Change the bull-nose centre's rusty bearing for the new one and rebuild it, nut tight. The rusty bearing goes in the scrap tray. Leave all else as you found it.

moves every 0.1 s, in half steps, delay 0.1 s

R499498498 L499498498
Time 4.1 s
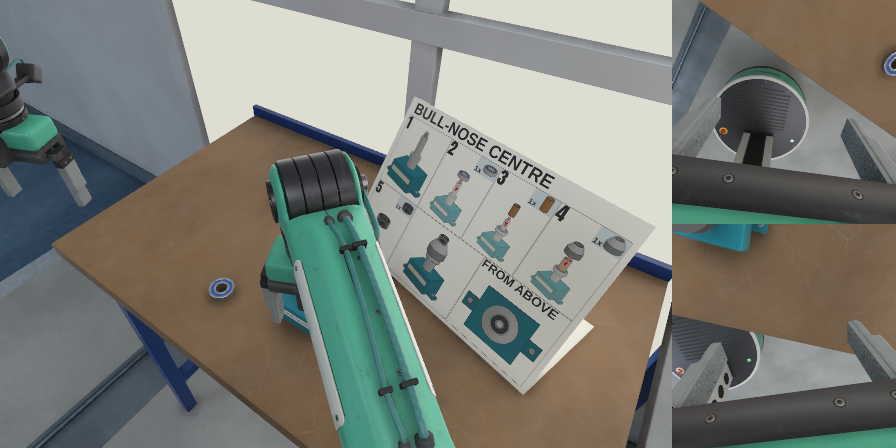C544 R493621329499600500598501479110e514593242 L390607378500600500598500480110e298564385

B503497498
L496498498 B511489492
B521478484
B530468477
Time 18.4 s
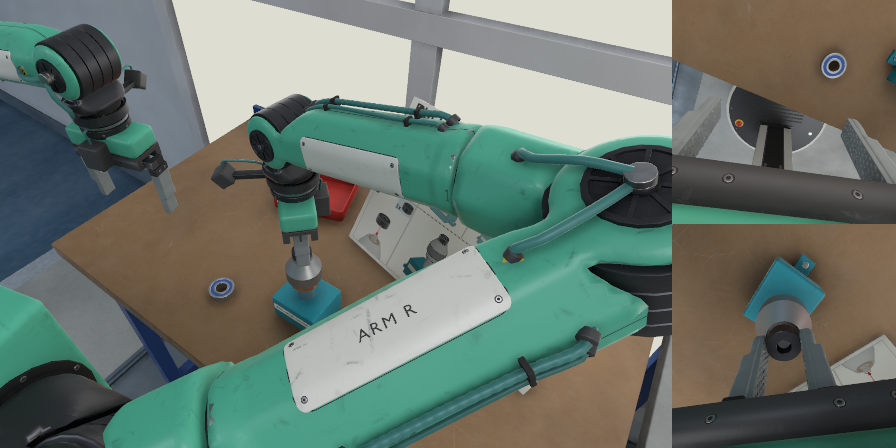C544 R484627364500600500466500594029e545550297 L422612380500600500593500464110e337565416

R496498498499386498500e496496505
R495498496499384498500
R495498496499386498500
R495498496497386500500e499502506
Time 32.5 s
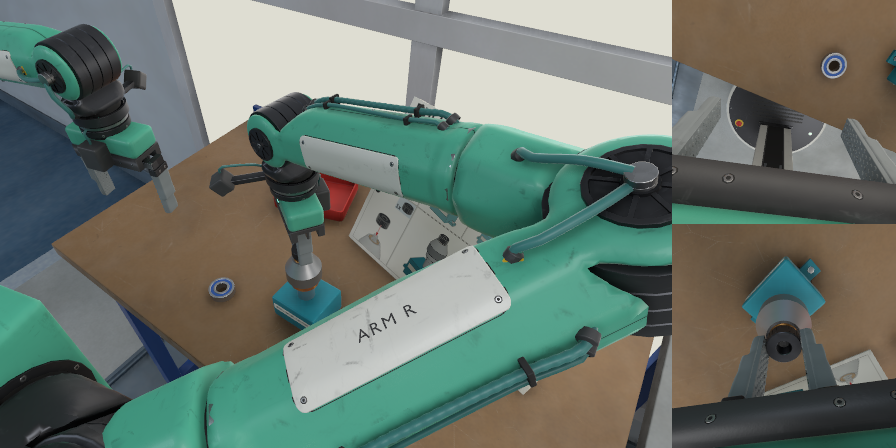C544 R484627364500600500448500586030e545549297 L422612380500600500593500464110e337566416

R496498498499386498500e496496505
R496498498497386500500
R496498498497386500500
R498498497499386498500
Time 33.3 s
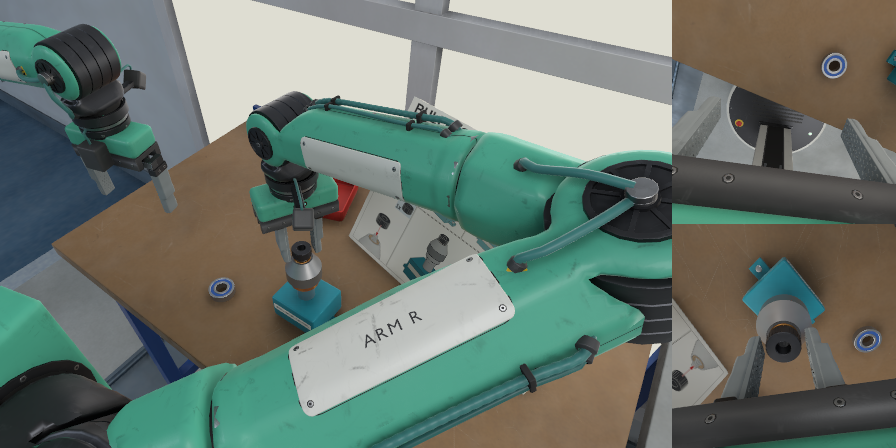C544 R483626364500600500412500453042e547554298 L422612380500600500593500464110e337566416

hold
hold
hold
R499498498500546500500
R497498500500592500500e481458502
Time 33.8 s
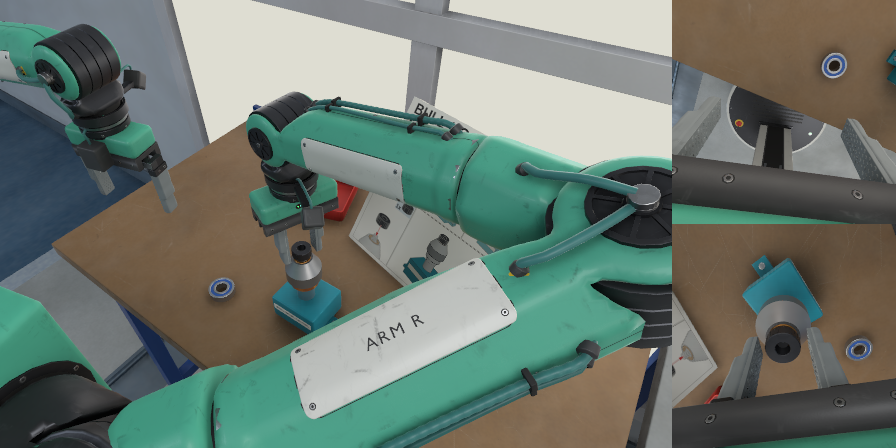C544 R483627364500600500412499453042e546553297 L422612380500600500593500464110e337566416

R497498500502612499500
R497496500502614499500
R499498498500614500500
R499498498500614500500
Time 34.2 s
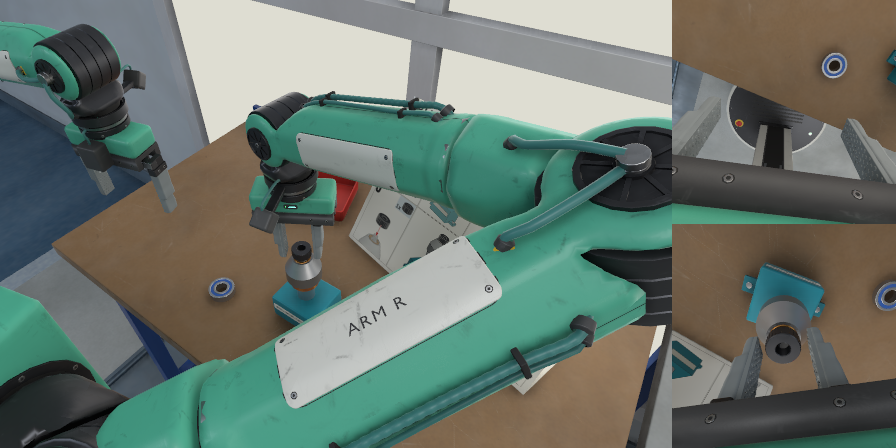C544 R483626364500600500405500531042e543544297 L422612380500600500593500464110e337566416

R499498498500614500500e494488502
R497498500502614499500
R499500498503614500500
R496498498503614500500e484476499
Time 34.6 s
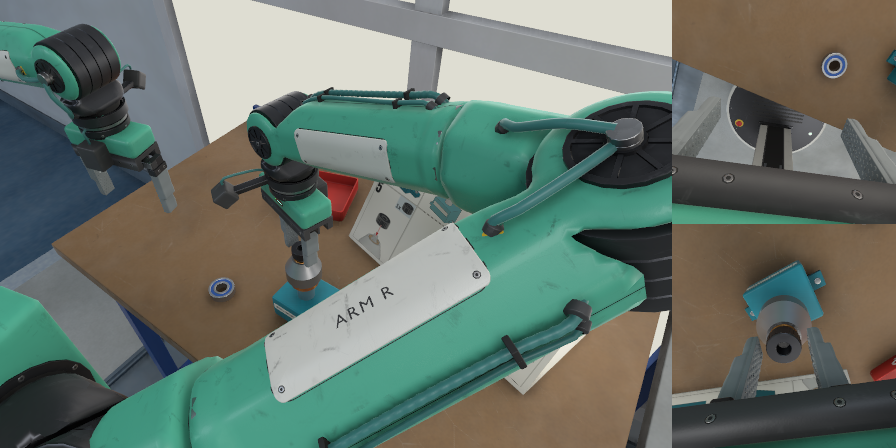C544 R483627364500600500449500586042e541542297 L422612380500600500593500464110e337566416

R498496497500614500500
R499498498500614500500e484476505
R500498500500614500500e491488505
R497498500501612502500e501506504
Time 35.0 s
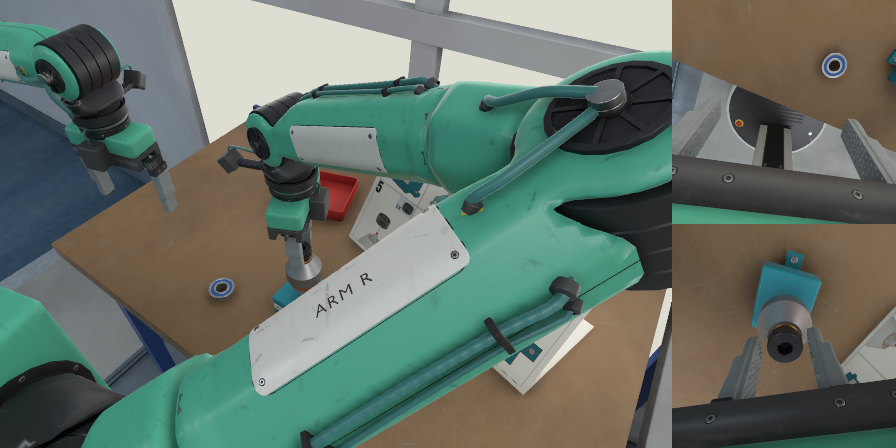C544 R483627364500600500529500596042e538536296 L422612380500600500593500464110e337566416

R499498498501614502500e497498502
R499498498500614500500e501502504
R498498497500614500500e498498507
R498500497500614500500e504508505
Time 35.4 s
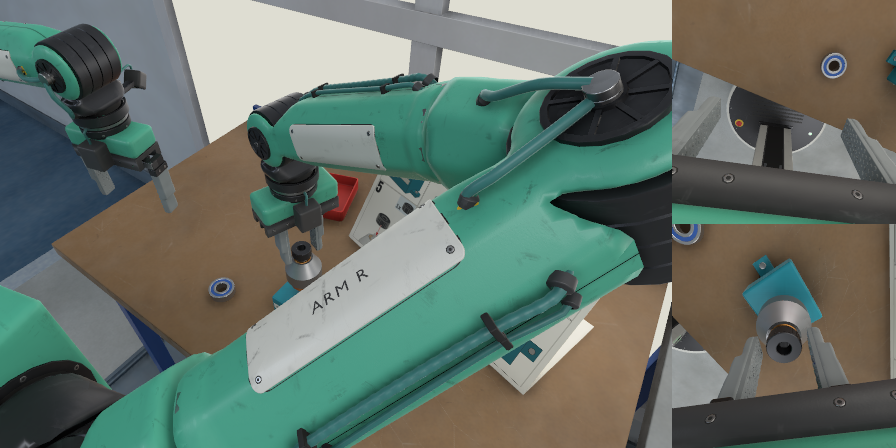C544 R483626364500600500590500544042e537535296 L422612380500600500593500464110e337566416

R497498500502614499500e499500506
R499498498502614499500e500502503
R497496500503614500500e497498502
R499498498501614502500e502504503
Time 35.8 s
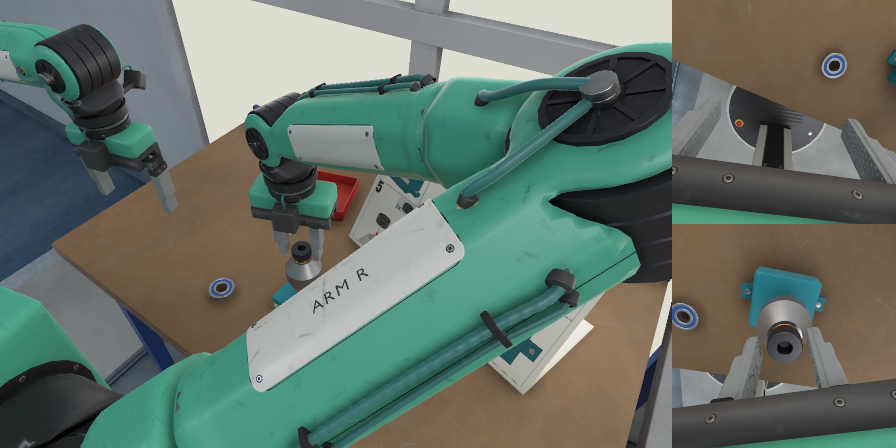C544 R483627364501600500589499454042e537536297 L422612380500600500593500464110e337566416

R499498498501614502500e501502504
R499500498501614502500e504506505
R497498500500614500500e501504504
R499498498500612500500
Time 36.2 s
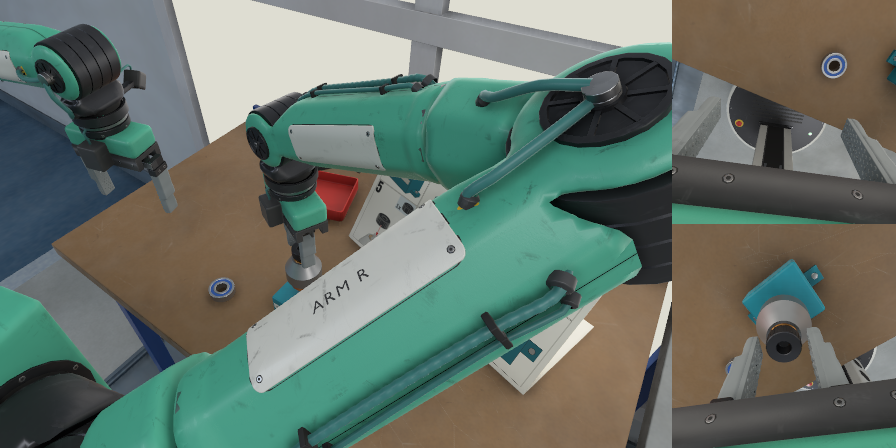C544 R483627364500600500526500404042e538536297 L422612380500600500593500464110e337566416

R499498498502612499500
R496498498502606499500e477468503
R496498498500568500500
R499498498500526500500
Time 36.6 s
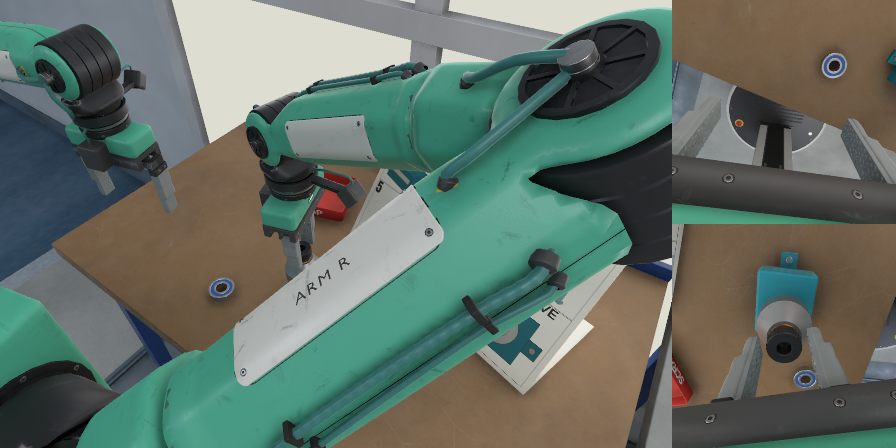C544 R483627364500600499452500412042e534531297 L422612380500600500593500464110e337566416

hold
R499498498502500499460
R498498497500500500460
R498498497500500500464
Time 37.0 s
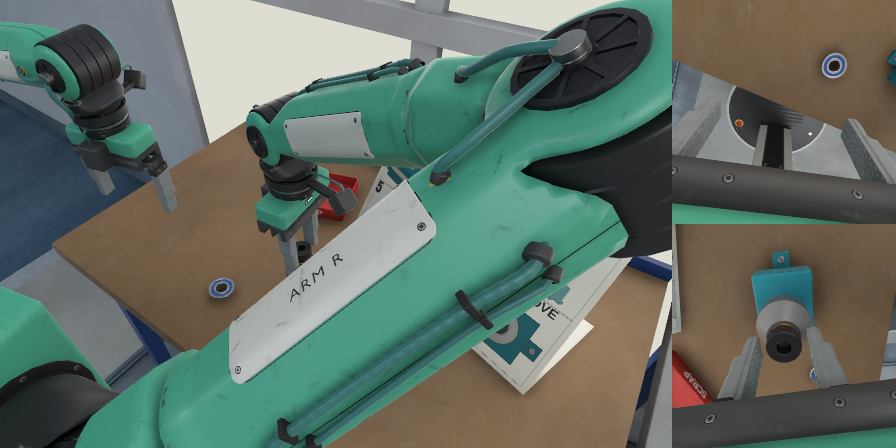C544 R484627364501600500448500415030e533530297 L422612380500600500593500464110e337566416

hold
hold
hold
R496498498500454500500
R496498498500408500500
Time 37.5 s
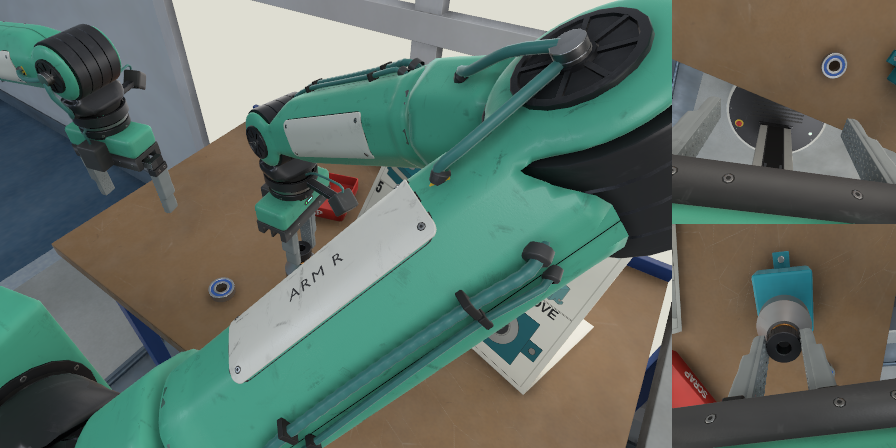C544 R484627364501600500450500413030e534531297 L422612380500600500593500464110e337566416

R498498497500388500500e528540503
R498496497498384501500
R499496498497384500500
R499496498499384498500e521534507
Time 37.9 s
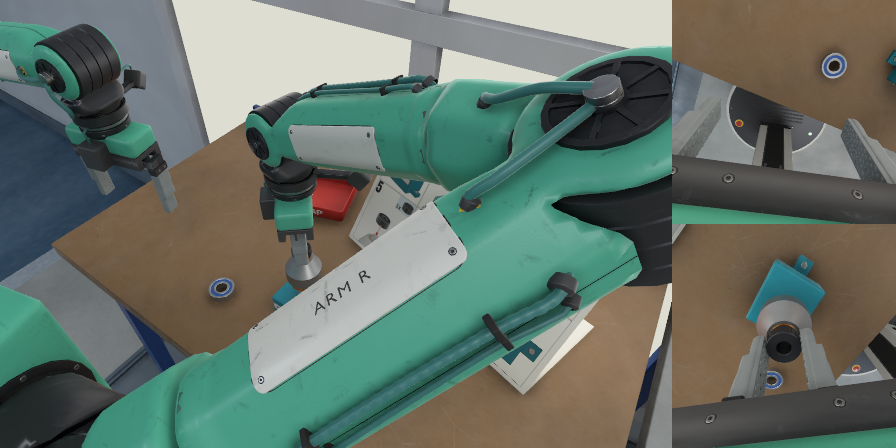C544 R483626364500600500517500401030e538537296 L422612381500600500593500464110e337566416

R497496500499386498500
R497496500499386498500
R497496500499386498500e513530507
R499496498499386498500
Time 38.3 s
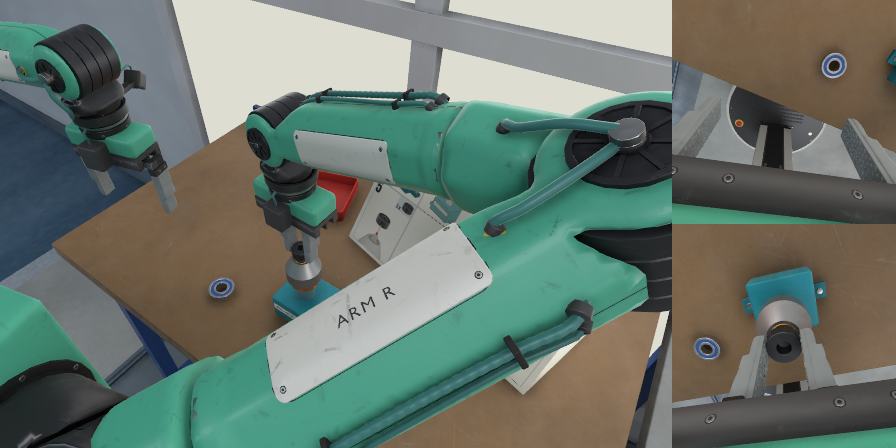C544 R483626364500600501584500446030e542543297 L422612380500600500593500464110e337565416

R499496498499388498500
R499496498499386498500e509526508
R497494500499386498500
R497494500499386498500e499502506
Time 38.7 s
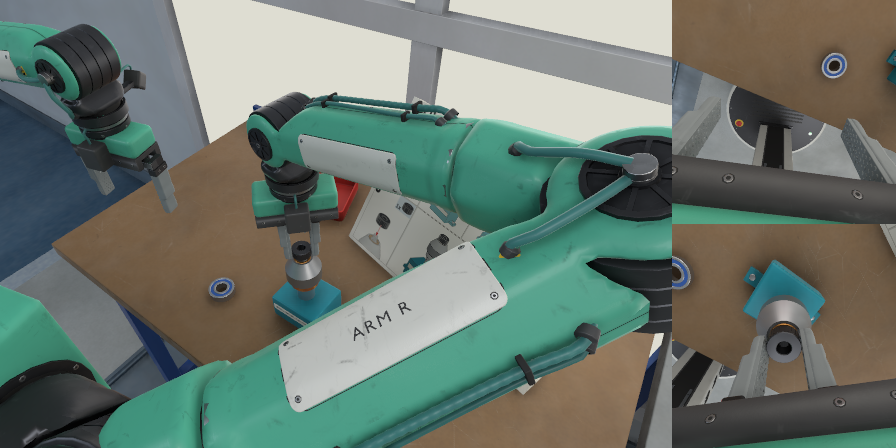C544 R483626364500600501597500525030e545549297 L422612380500600500593500464110e337566416

R497494500499386498500
R497494500499386498500
R496494498499386498500e498492501
R496494498502386499500
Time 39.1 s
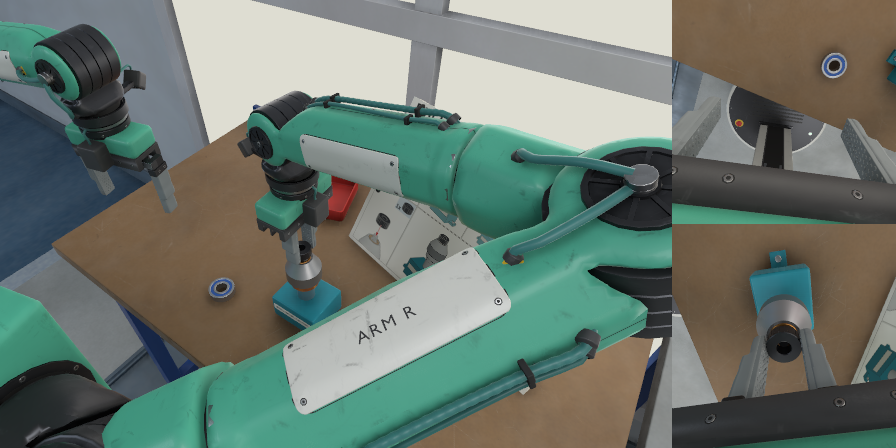C544 R483626364499600500547501588030e545550297 L422612380500600500593500464110e337566416

R496494498500386500500
R496492498500386500500e500502503
R496492498500386500500e497494502
R496492498499386498500e499502506
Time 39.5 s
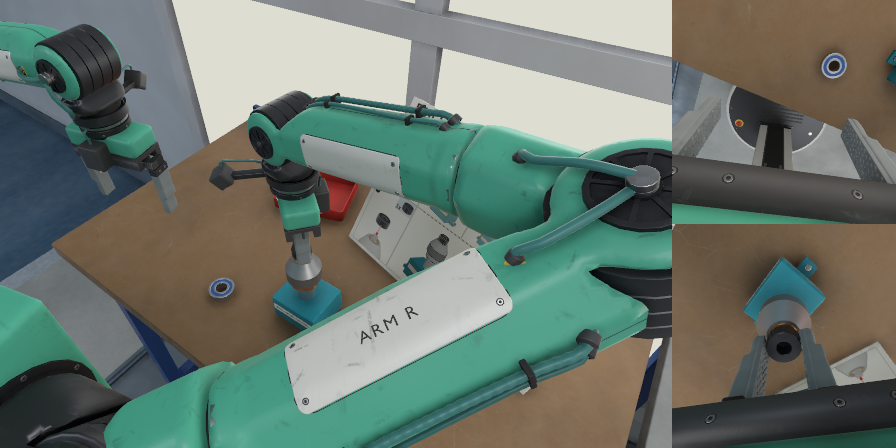C544 R483626364499600500458500591030e545549297 L422612380500600500593500464110e337566416

R498492497499386498500e500500503
R498492497500386500500e496494501
R498492497499386498500e500500503
R498492497499386498500e505514506
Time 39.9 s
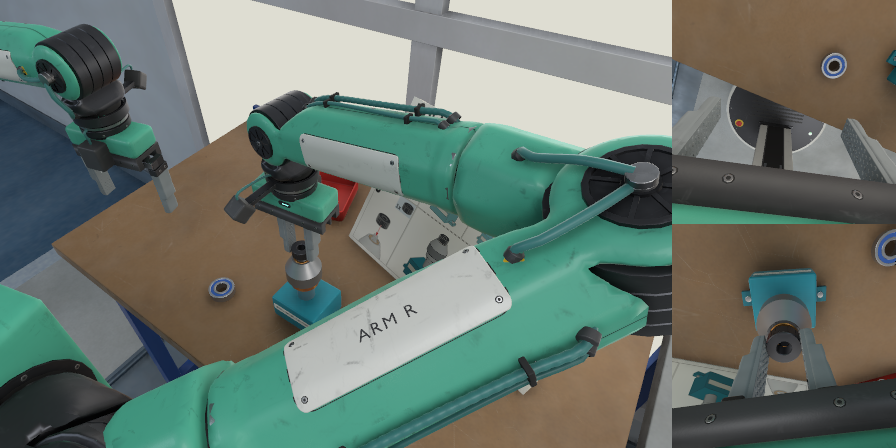C544 R483626364500600500405500531029e545549297 L422612380500600500593500464110e337566416

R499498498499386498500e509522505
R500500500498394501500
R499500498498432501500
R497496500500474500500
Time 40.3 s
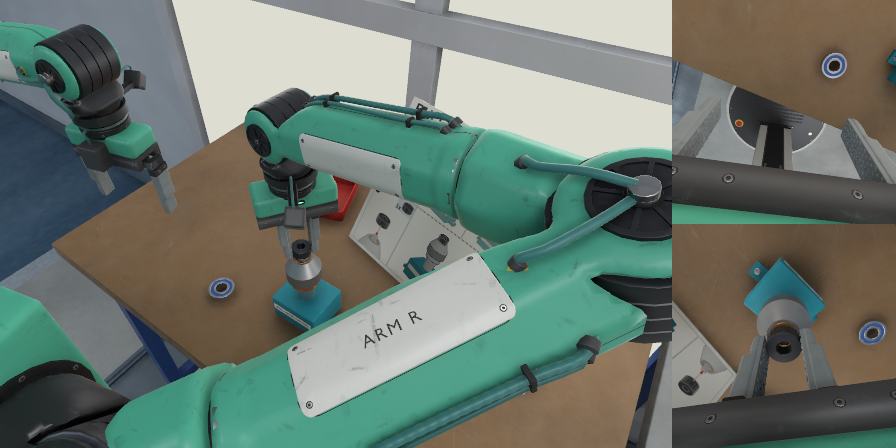C544 R483625364500600499410499456029e547553297 L422612380500600500593500464110e337566416

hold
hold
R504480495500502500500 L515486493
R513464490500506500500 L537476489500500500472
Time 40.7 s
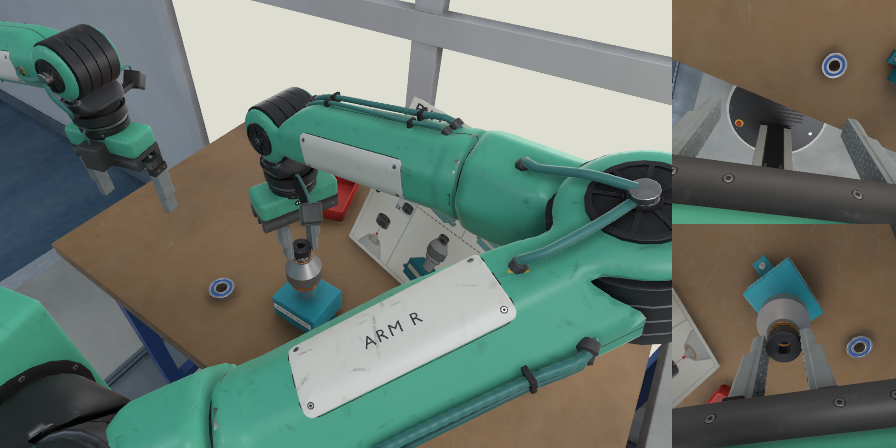C544 R483625364500600499413500452029e547552297 L422612380500600500593500464110e338565416

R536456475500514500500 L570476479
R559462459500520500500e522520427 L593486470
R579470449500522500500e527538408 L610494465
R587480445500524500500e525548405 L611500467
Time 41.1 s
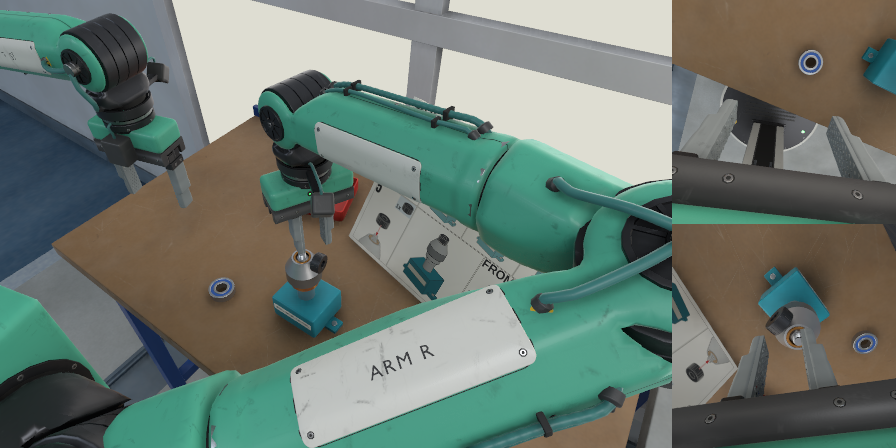C544 R493617358500600500408500461014e551556282 L438608376500600500593500464082e358562414

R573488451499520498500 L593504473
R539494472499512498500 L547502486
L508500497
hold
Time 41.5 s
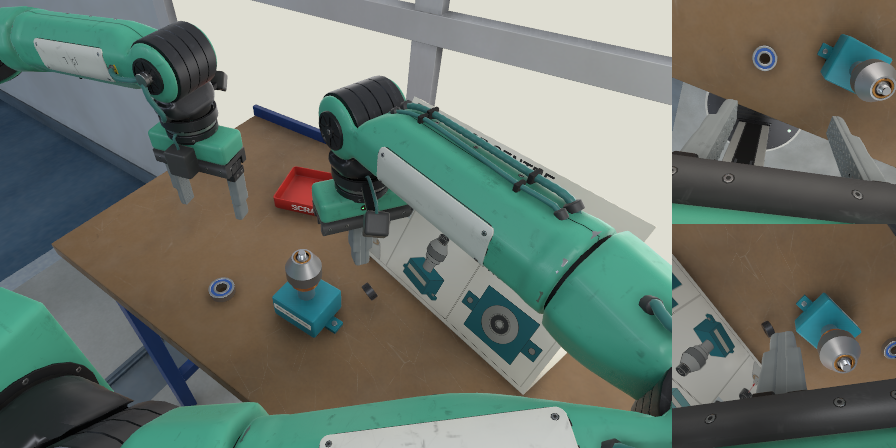C544 R506615350499600500404499472000e553562271 L454608371499600500593501464082e370561411

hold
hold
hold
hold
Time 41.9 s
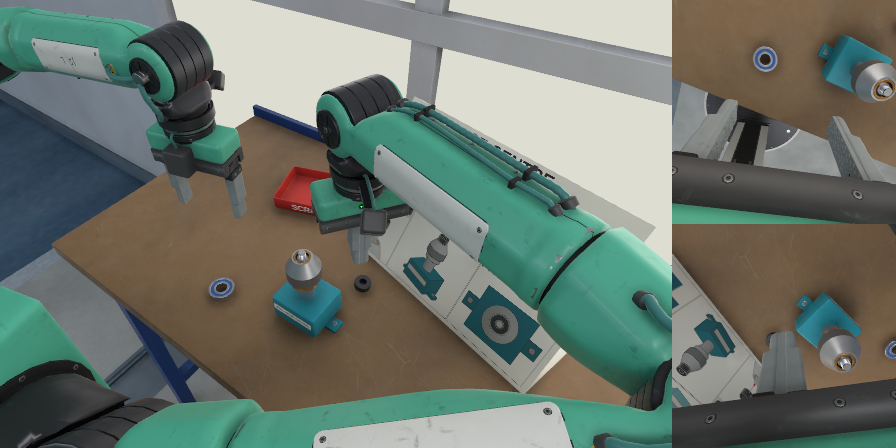C544 R505615351500600500404500472000e553562271 L453608372500600500593500464082e370561411

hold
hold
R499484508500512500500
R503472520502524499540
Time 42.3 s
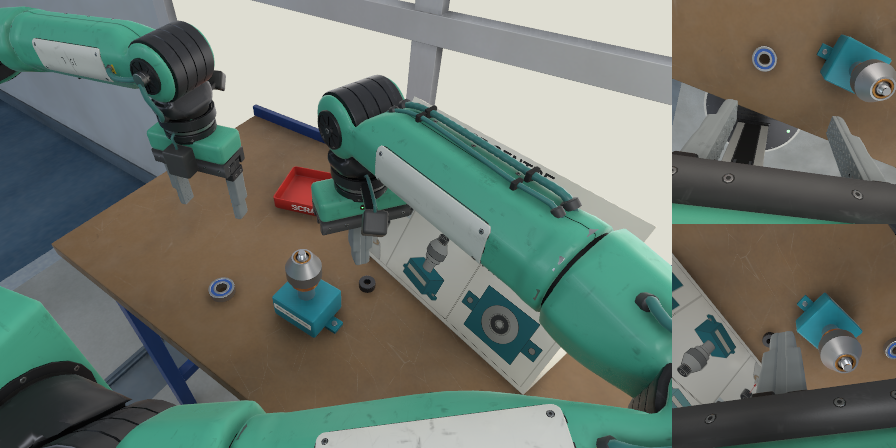C544 R505615351500600500404500473000e553561271 L453608372500600500593500464082e370561411

R507478545502540499540 L497498500
R512498567500552500540
R516528579500560500522
R518552575502566499500e492494565
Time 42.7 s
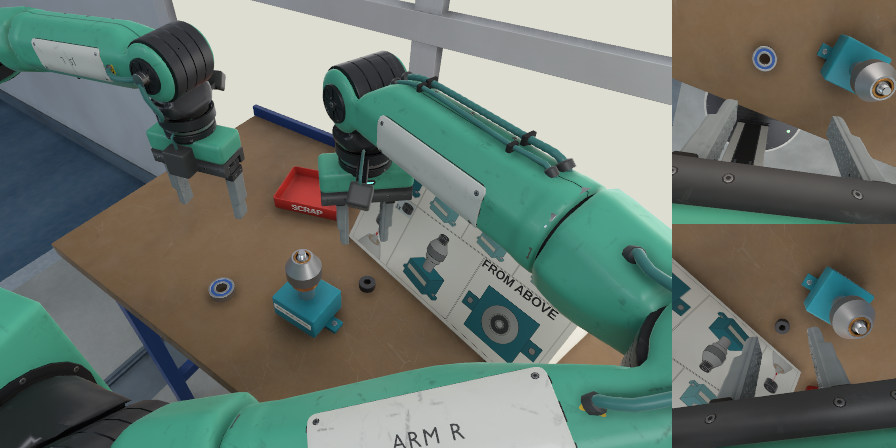C544 R507613362500600500400500504054e550555281 L453608372500600500593500464082e369561411

R514574560502568499500e491494557
R509588544502570499500e488490553
R505596529502570499500e490496549
R502600519502568499500e487492548
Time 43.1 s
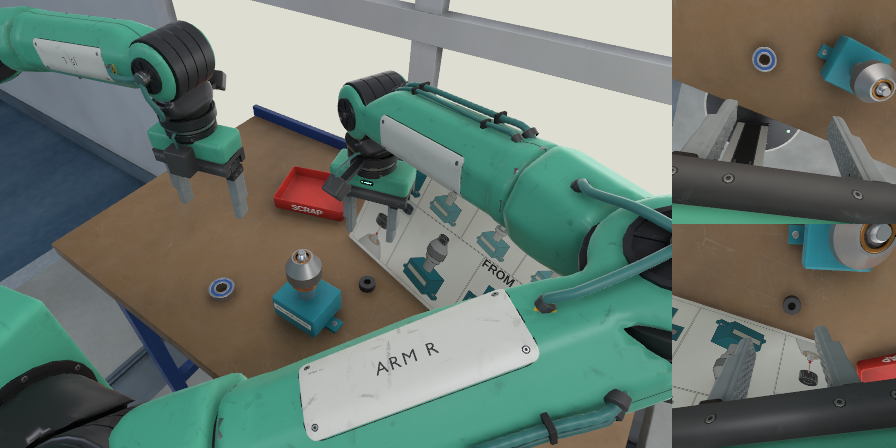C544 R510629374500600499414500551054e548554292 L453608372500600500593500464082e370561411

R501598512503566500500e487496545
R501592507503562500500
R498574501502548499500
R497550500502532499500
